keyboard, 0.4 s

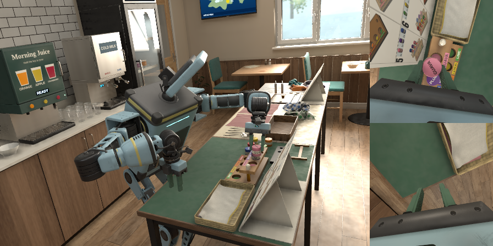R -113 636 1046, -1 100 0, 75 1 -66, 41. L 272 608 1265, -15 95 -27, -89 -1 46, 41. Base. Camera 769, -4 33 94, 99 12 0

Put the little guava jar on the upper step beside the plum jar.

L> a20 f17 s3 x6
